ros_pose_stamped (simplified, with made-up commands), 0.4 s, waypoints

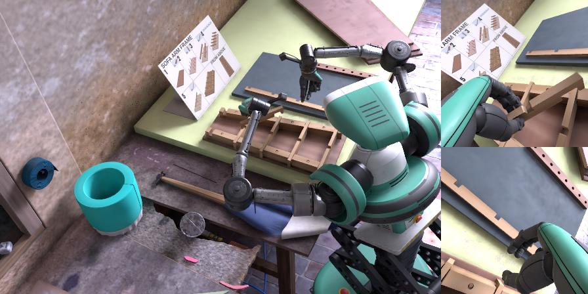R 572 -138 159, -19 40 -90, 35 -82 -44, 28, tips 15 26 125, 24 68 125, 7 69 125, -10 40 66, -22 39 60. L 617 93 173, 11 -13 -99, -94 31 -14, 7, tips 15 -36 124, 24 -58 125, 6 -58 125, -10 -43 55, -22 -42 50. Base. Camera -460 969 1445, 59 -38 -71, -63 -76 -12
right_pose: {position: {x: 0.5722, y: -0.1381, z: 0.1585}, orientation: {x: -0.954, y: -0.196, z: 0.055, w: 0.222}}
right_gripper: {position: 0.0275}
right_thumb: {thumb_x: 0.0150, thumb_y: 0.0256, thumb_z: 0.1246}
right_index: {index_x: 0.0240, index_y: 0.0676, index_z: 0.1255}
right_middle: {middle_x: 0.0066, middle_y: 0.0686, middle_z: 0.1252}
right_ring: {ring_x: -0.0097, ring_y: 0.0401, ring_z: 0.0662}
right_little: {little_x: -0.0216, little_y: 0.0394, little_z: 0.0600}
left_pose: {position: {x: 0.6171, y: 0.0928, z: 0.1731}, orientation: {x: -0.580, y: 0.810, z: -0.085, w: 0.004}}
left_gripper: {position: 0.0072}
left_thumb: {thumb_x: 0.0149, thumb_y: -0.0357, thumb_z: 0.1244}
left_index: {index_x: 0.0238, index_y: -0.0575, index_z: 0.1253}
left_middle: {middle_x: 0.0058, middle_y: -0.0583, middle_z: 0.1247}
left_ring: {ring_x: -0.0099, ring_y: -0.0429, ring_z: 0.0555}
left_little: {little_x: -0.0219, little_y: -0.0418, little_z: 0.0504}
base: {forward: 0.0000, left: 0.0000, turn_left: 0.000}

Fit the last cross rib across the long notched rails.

right_pose: {position: {x: 0.6290, y: -0.1785, z: 0.1058}, orientation: {x: -0.983, y: -0.184, z: 0.001, w: -0.003}}
right_gripper: {position: 0.0284}
right_thumb: {thumb_x: 0.0151, thumb_y: 0.0259, thumb_z: 0.1246}
right_index: {index_x: 0.0241, index_y: 0.0675, index_z: 0.1255}
right_middle: {middle_x: 0.0066, middle_y: 0.0688, middle_z: 0.1252}
right_ring: {ring_x: -0.0097, ring_y: 0.0400, ring_z: 0.0667}
right_little: {little_x: -0.0215, little_y: 0.0394, little_z: 0.0601}
left_pose: {position: {x: 0.7193, y: 0.1456, z: 0.1603}, orientation: {x: -0.765, y: 0.642, z: -0.043, w: -0.002}}
left_gripper: {position: 0.0000}
left_thumb: {thumb_x: 0.0169, thumb_y: -0.0499, thumb_z: 0.1199}
left_index: {index_x: 0.0219, index_y: -0.0503, index_z: 0.1231}
left_middle: {middle_x: 0.0060, middle_y: -0.0518, middle_z: 0.1218}
left_ring: {ring_x: -0.0100, ring_y: -0.0431, ring_z: 0.0551}
left_little: {little_x: -0.0215, little_y: -0.0418, little_z: 0.0504}
base: {forward: 0.0000, left: -0.0001, turn_left: -0.001}
